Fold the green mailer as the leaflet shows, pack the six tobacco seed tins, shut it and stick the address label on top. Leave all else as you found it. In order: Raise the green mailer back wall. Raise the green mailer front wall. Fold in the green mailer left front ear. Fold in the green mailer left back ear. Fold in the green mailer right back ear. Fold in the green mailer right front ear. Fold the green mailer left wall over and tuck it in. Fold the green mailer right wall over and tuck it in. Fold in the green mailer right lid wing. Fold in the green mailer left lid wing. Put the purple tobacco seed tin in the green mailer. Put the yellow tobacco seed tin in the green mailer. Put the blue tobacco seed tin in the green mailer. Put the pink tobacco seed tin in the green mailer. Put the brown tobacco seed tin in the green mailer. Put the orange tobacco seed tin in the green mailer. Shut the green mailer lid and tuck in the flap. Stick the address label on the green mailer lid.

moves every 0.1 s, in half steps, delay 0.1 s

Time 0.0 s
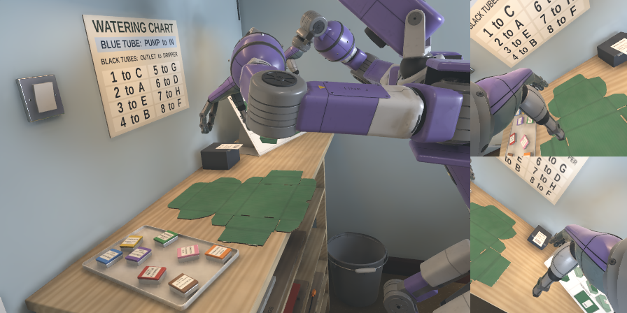C517 R539537543500600500405500532096t515488623i521606624m504606625r487607622e618531564 L490549471500600500595500468096t515512623i521394624m504394625r487393622e514524390

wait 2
R500502500 L500502500
Re504494500 Le501496497
Re509490499 Le501492497
Re512486500 Le500490496
Re512486500 Le501492497
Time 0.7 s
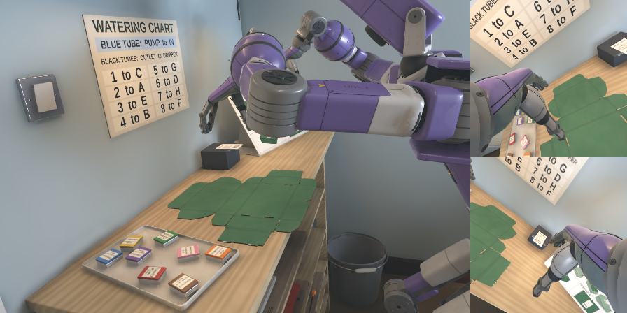C517 R539537543500600500405500532096t515488623i521606624m504606625r487607622e619529564 L490550471500600500595500468096t515512623i521394624m504394625r487393622e515523390

Re514482500 Le502488496
Re516480499 L500504500e504486495
R500502500e516476499 Le504484495
Re519474500 Le504482495
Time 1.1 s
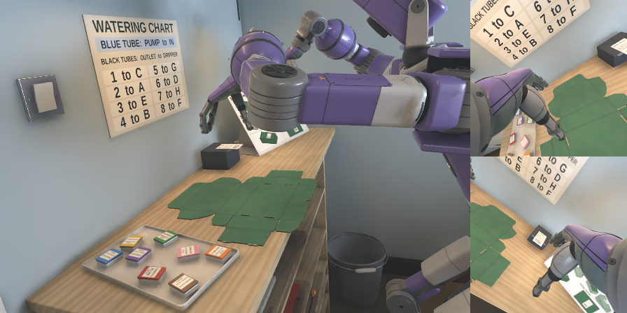C517 R539537543500600500405500532096t515488623i521606624m504606625r487607622e622525564 L490550470500600500595500468096t515512623i521394624m504394625r487393622e515520389

Re518472498 Le504482495
Re518470498 L500502500e506480494
Re519466497 L500502500e507478496
R500502500e519462497 Le508474495
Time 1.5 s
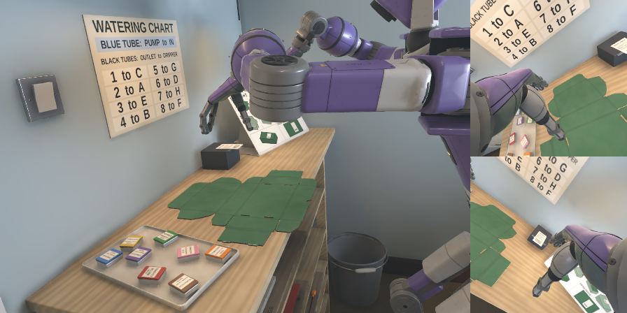C517 R539537543500600500405500532096t515488623i521606624m504606625r487607622e626518563 L490550471500600500595500468096t515512623i521394624m504394625r487393622e516516388

Re519460497 Le508474495
Re517460496 Le509474496
Re517460496 Le509472496
Re514464496 L500502500e511476498
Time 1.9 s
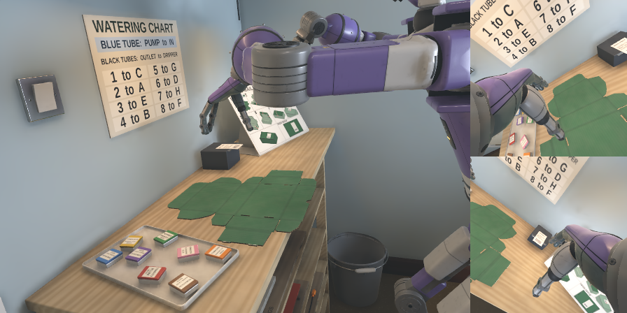C517 R539537543500600500405500532096t515488623i521606624m504606625r487607622e630510562 L490550471500600500595500468096t515512623i521394624m504394625r487393622e518510387

Re512464497 Le513476499
Re511460495 Le516470499
Re511458495 Le519468500
Re510456494 Le520466501
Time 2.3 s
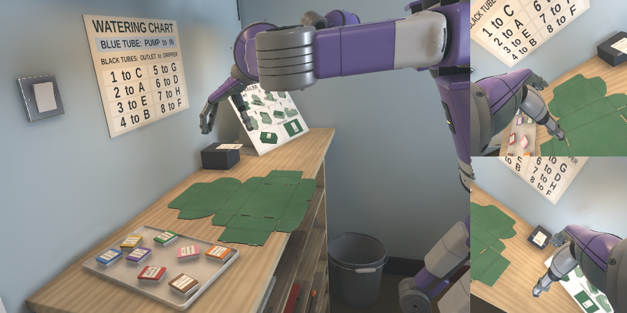C517 R539537543500600500405500532096t515488623i521606624m504606625r487607622e632502561 L490550471500600500595500468096t515512623i521394624m504394625r487393622e521504387

Re509458492 Le521468503
Re507460493 Le524468504
R500500500e506464491 L500500500e527468504
Re505470492 Le525474505
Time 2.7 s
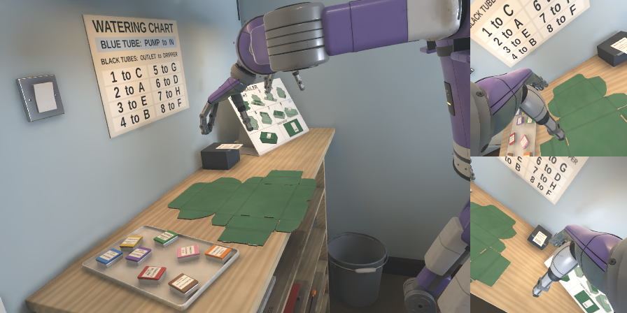C517 R539537543500600500405500532096t515488623i521606624m504606625r487607622e634494560 L490550471500600500595500468096t515512623i521394624m504394625r487393622e526497388

R500498500e505474492 L500498500e522478505
Re503482493 L502500499e519484504
R500496500e503484493 Le517484504
R500496500e504488495
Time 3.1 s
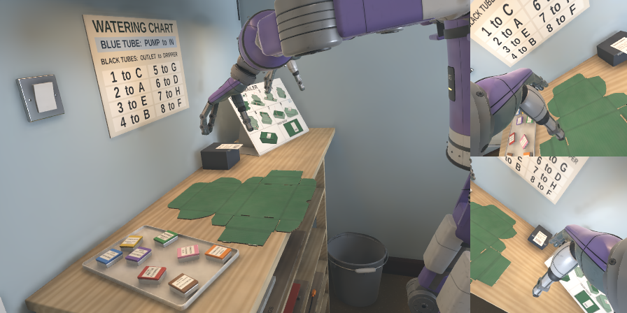C517 R539537543500600500405500532096t515488623i521606624m504606625r487607622e635489558 L490550471500600500595500468096t515512623i521394624m504394625r487393622e531493389

Re502492496 L500498500
R502496499
R500496500 L500496500
hold
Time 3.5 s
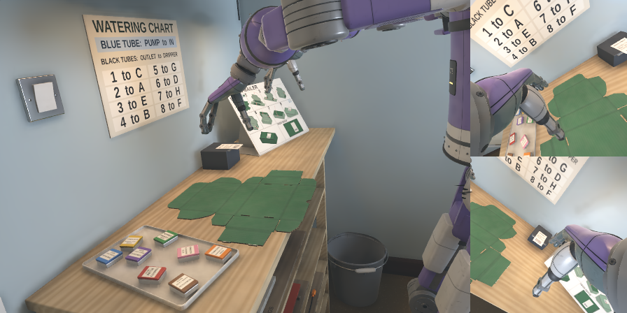C517 R539537543500600500405500532096t515488623i521606624m504606625r487607622e635488558 L490550471500600500595500468096t515512623i521394624m504394625r487393622e532492389

hold
hold
hold
E502501
E517512
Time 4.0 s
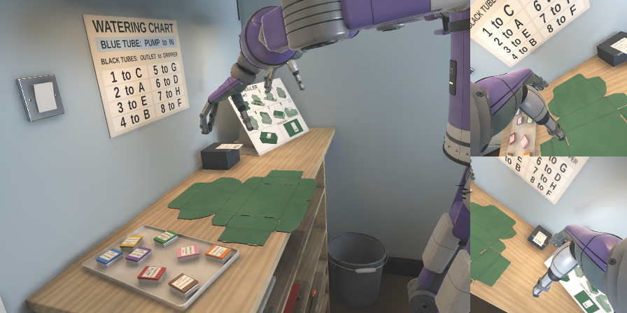C517 R539537543500600500405500532096t515488623i521606624m504606625r487607622e635488558 L490550471500600500595500468096t515512623i521394624m504394625r487393622e532492389

E539528
E557540
E555539
hold
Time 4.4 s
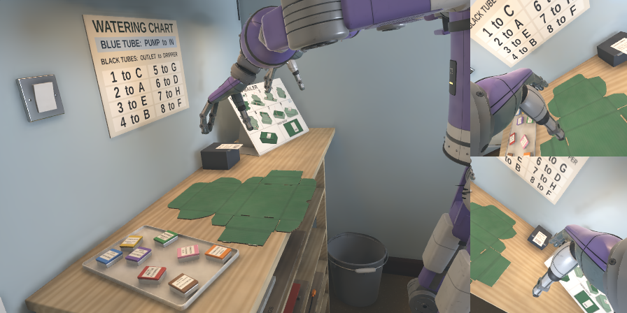C517 R539537543500600500405500532096t515488623i521606624m504606625r487607622e635488558 L490550471500600500595500468096t515512623i521394624m504394625r487393622e532492389

hold
hold
hold
hold
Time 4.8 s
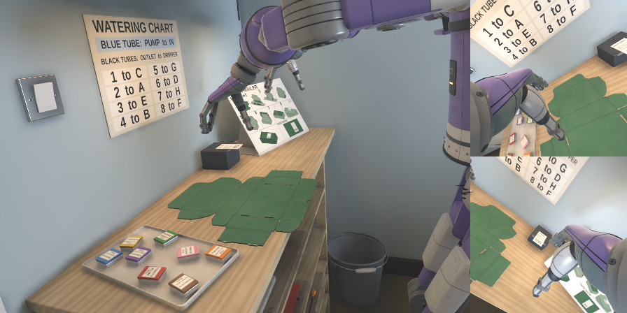C517 R539537543500600500405500532096t515488623i521606624m504606625r487607622e635488558 L490550471500600500595500468096t515512623i521394624m504394625r487393622e532492389

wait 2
B501501497
B506504487
B511508476
B512509474
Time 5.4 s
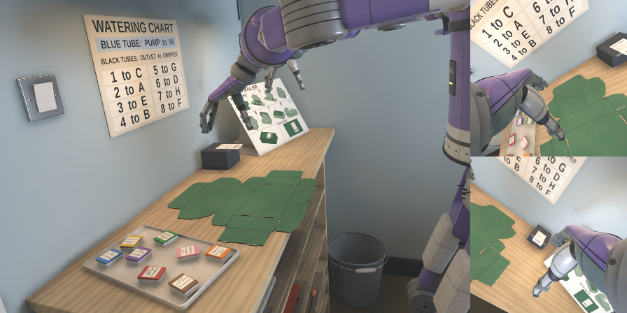C517 R540536545500600500406500534096t515488623i521606624m504606625r487607622e637488557 L490549473500600500594500466096t515512623i521394624m504394625r487393622e528492392

B507506484
hold
hold
hold
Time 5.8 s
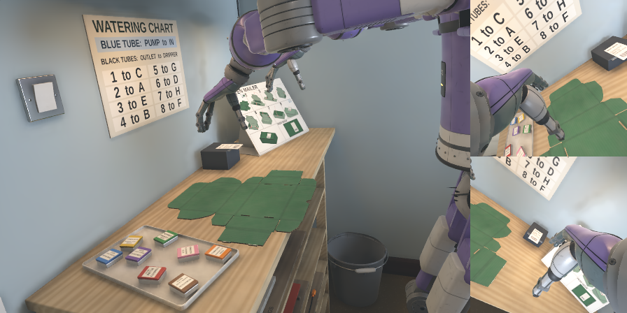C517 R541537547500600500407500538096t515488623i521606624m504606625r487607622e638488555 L488550477500600500593500462096t515512623i521394624m504394625r487393622e524492394

hold
hold
hold
hold
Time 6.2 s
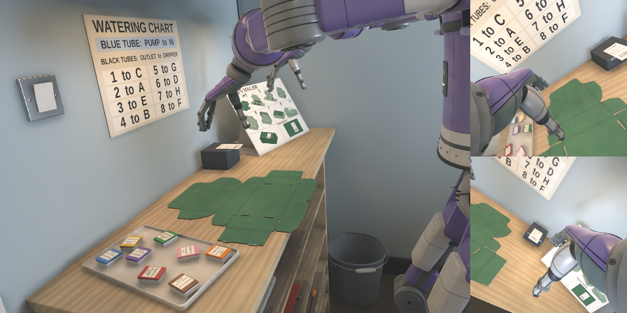C517 R541537547500600500407500538096t515488623i521606624m504606625r487607622e638488555 L488550477500600500593500462096t515512623i521394624m504394625r487393622e525492394

hold
Lt514491502i501494498m500497500
Lt545464498i502482491m500486497r499494498
Lt559434481i504473484m500477494r498484493
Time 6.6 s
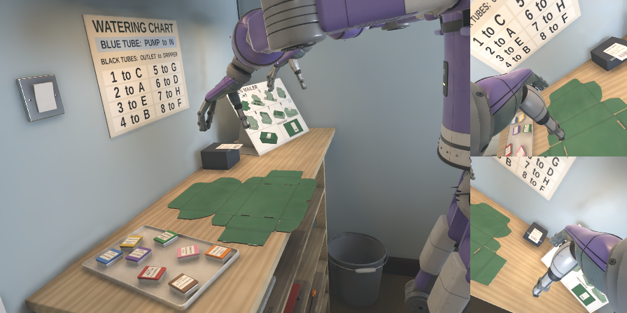C517 R541537547500600500407500538096t515488623i521606624m504606625r487607622e638488555 L488549477500600500593500462096t523507625i522392623m504392625r487393622e525492394

Lt541414461i505470477m500466485r496469483
L500500500t502418453i503481483m500472484r496475485
Lt480446468m500479484r497480484
Li501495494m500489490r499491490
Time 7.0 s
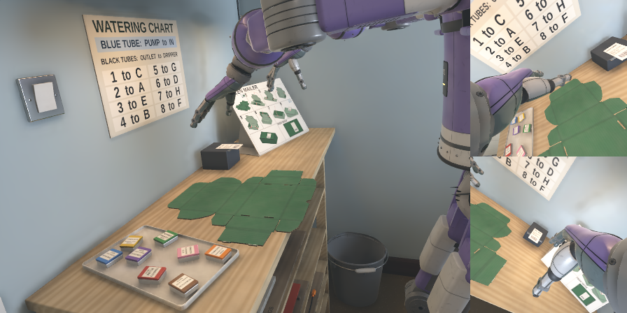C517 R541537547500600500407500538096t515488623i521606624m504606625r487607622e638488555 L488549477500600500593500462032t568404577i526362604m504353608r483361604e525492394

hold
Lt495497499
L502502499r500499499
L508508499500504496500i500496496e500512496
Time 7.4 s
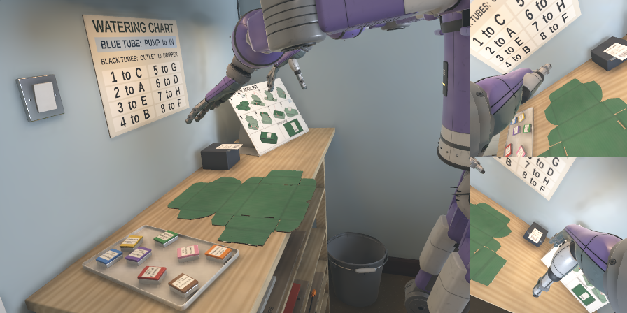C517 R541537547500600500407500538096t515488623i521606624m504606625r487607622e638488555 L488550477500600500593500462028t557397575i526361603m504347602r483356598e525492394

L514514497500508494500t501500500e502528488
L520522492500512489500e506542483
R500500500 L524528484501514487500t499500500i500497496e509554475
L523530476501516487500t497499500e514562466
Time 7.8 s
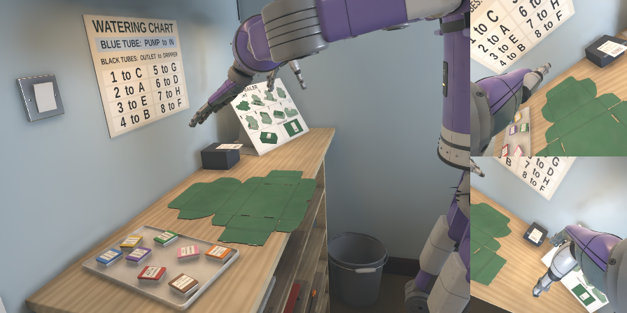C517 R541536547500600500407500538096t515488623i521606624m504606625r487607622e638488555 L492553476506600500590494456029t558397574i526358599m504347602r483355597e526500390

L523536467500520485500e520574459
L518536454503520486500t499499500i501497496e526576453
L512538439502520488500e535578447
L505540422501518491500e543576441
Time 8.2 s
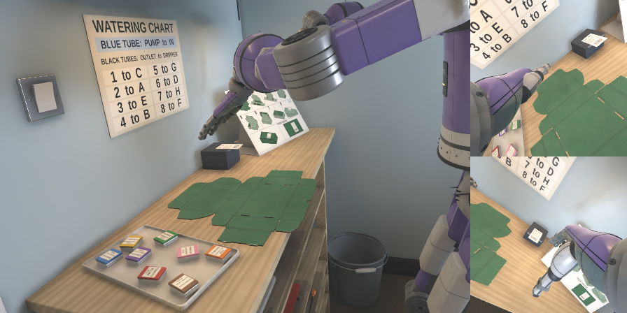C517 R541537547500600500407500538096t515488623i521606624m504606625r487607622e638488555 L496560468516599500582486444029t555396574i526358599m504347602r483355597e531516380

L500540409500516494500t498499500e549572439
L495542398498516496500t496499500e552562438
L494540390496514500500e554554437
L495534387494512502500t500501500i500498498e555544439
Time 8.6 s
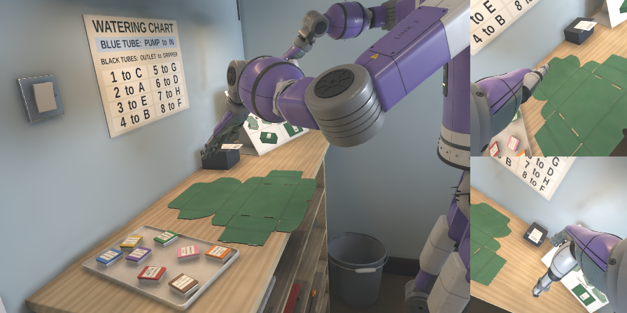C517 R541537547500600500407500538096t515488623i521606624m504606625r487607622e638488555 L496569448520598497574483434028t553395574i527358599m504347602r483355597e542529366

L498534389491510504500t503501500e554534446
L496526394489510505500i500498497e549524450
L498522404489508505500i500498497e541516457
L501518422490506502500i500500499e532512468
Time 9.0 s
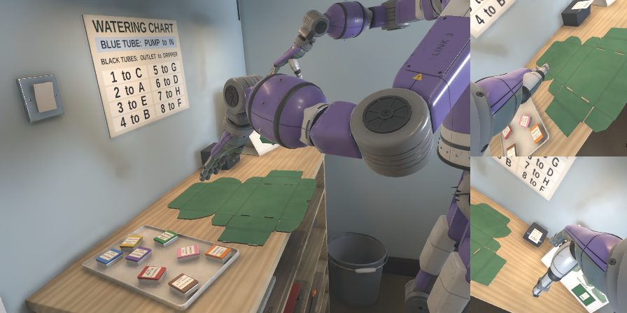C517 R541537547500600500407500538096t515488623i521606624m504606625r487607622e638488555 L496576422516598489569481430030t555396574i527356596m504347602r483355597e553535355

L499510440493506503500i500501501e524506475
L501506465e514504488
L500502485
L501500497497500499500
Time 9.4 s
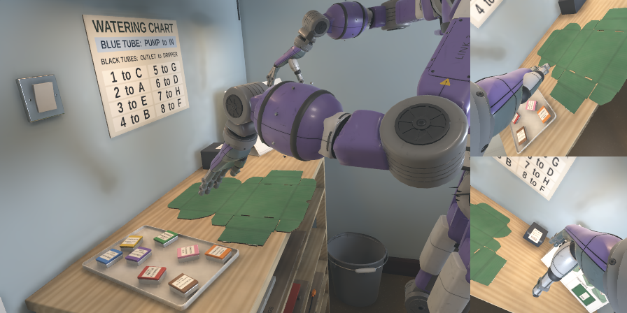C517 R541536547500600500407500538096t515488623i521606624m504606625r487607622e638488555 L496577413514598486567480429030t555396574i527356597m504347602r483355597e557536351

hold
hold
hold
R499500498
R497502493496500502500
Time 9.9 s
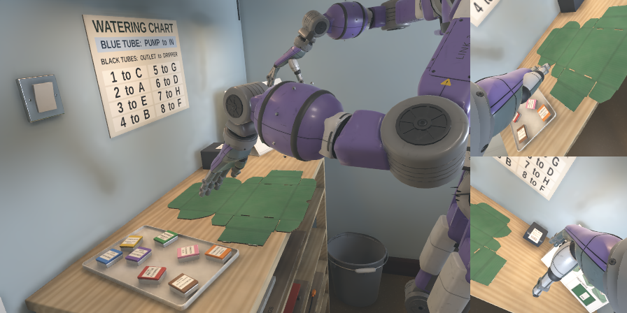C517 R541537547500600500407500538096t515488623i521606624m504606625r487607622e638488555 L496577413514598485567479429029t555396574i527357597m504347602r483355597e556536352

R494506481490498502500
R490508470484498502500
R486510460476498505500
R483512448470498506500
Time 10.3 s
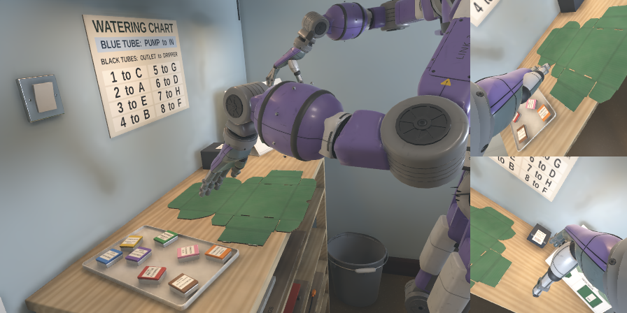C517 R540538542498600491407502537096t515488623i521606624m504606625r487607622e637489555 L496577413515598485567479429029t555396574i527357597m504347602r483355597e556536352

R480512441464498508500
R477508432458500508500
R476504425452502509500e487508499
R474498420445504509500e487508499
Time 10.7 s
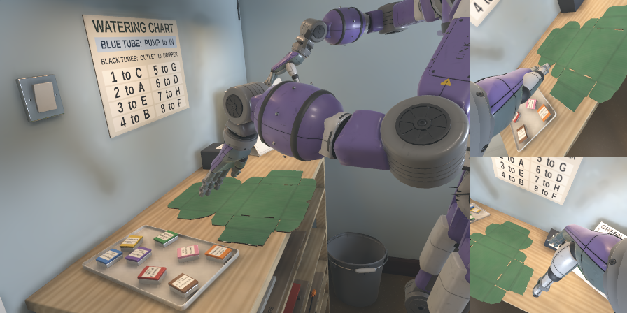C517 R535540528493593465407506535096t515488623i521606624m504606625r487607622e634491555 L496577413514598485567479429029t555396574i527357597m504347602r483355597e556536352

R471490417439508510500e486514497
R468482420435512509500e485518495
R463474424428518510500e483520496
R459470437423524507500e483524496 L500502500
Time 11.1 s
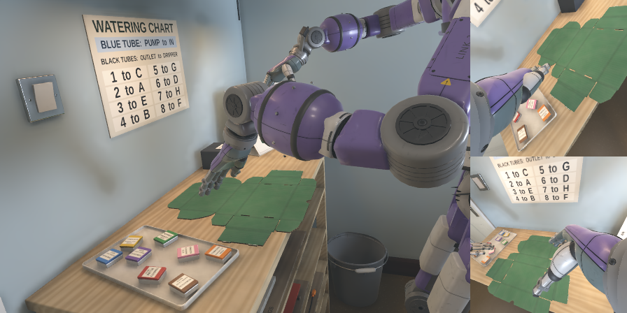C517 R528536509484568428408516536096t515488623i521606624m504606625r487607622e631494554 L496577413514598485567479429029t555396574i527357597m504347602r483355597e556536352

R456466451420528505500e483526494
R451460470417534503500e484526492
R447468491414542500500e481530490
R446480516413548494500e483532490
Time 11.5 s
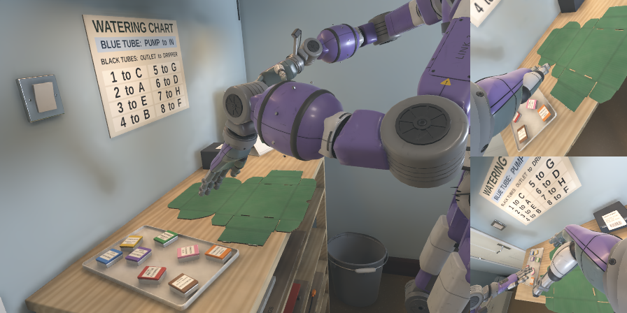C517 R517526499463516409416537541096t515488623i521606624m504606625r487607622e627500553 L495577413514598485567479429029t555396574i527357597m504347602r483355597e556536352

R446492533414552490500
R451502544412554486500e480532489
R456518546412552480500e479532487
R462524539415548476500e478528487
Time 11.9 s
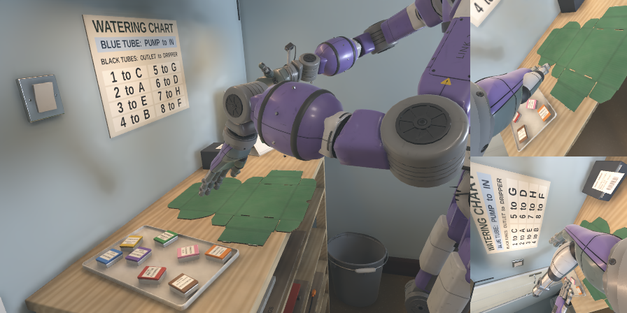C517 R505524508431468435436569534096t515488623i521606624m504606625r487607622e623507550 L496578413515598485567479429029t555396574i527357597m504347602r483355597e556536352

R467520526419542475500e475522486
R472532516414538470500e472522485
R474530515412538469500e472518485
R479536524411542467500e472516485
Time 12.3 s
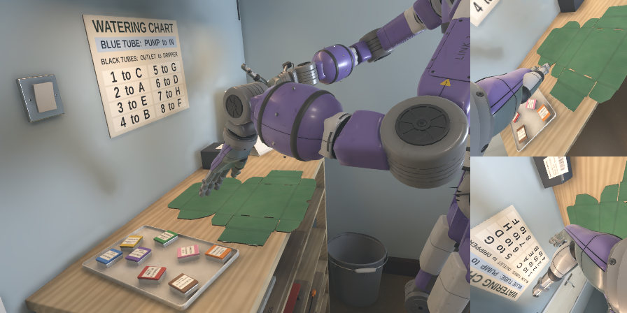C517 R498528515411458483458591500096t515488623i521606624m504606625r487607622e617512547 L496577413514598485567479429029t555396574i527357597m504347602r483355597e556536352

R484540535408550464500e472512485
R491542542404558461500e472508485
R504546537403562457500e472506485
R519552520406562454500e472506485
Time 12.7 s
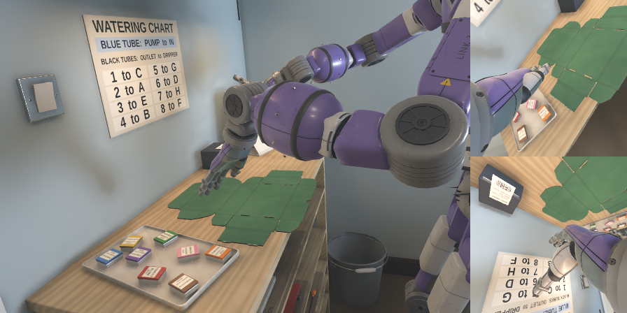C517 R495538525408491539471582451096t515488623i521606624m504606625r487607622e612514544 L495577413514598485567479429029t555396574i527357597m504347602r483355597e556536352

R533550495407558451500e472506485
R544546471403558447500e472506485
R552536453400562446500e474512483
R548524453400570450500e478520479
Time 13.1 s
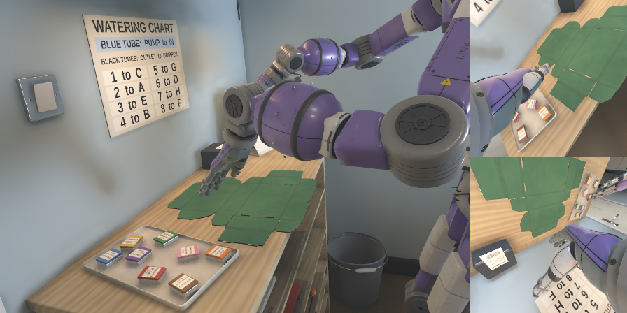C517 R504551523440557556466545418096t515488623i521606624m504606625r487607622e606516541 L496577413515598485567479429029t555396574i527357597m504347602r483355597e556536352

R536514466412574460500e489528479
R524510484423578469500e496532480
R514514497433576473500e501534480
R510514504438576475500e505532481
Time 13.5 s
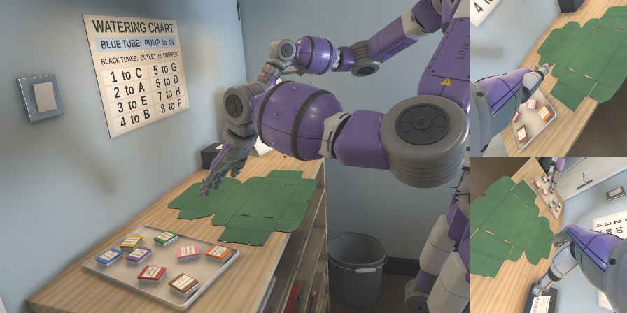C517 R513556516486595526429509430096t515488623i521606624m504606625r487607622e605522537 L496577413515598485567479429029t555396574i527357597m504347602r483355597e556536352

R509514507443572476500e508532482
R509514507445570475500e508530482
R509516507446566474500e510530483
R510514509451562475500e510526483
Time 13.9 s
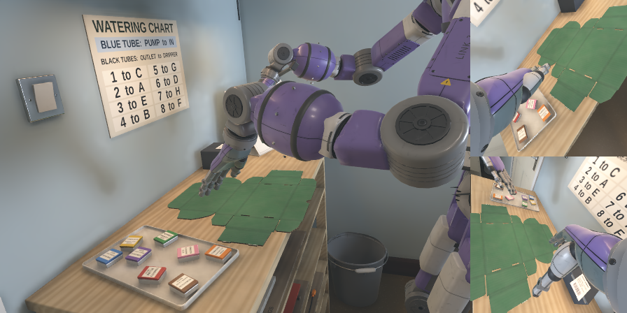C517 R516559516508599485404503474096t515488623i521606624m504606625r487607622e607529533 L496577413515598485567479429029t555396574i527357597m504347602r483355597e556536352

R511516511453558476500e511526485
R509516511456556477500e511524485
R509518511460552475500e509522485
R509516511462546476500e509520485
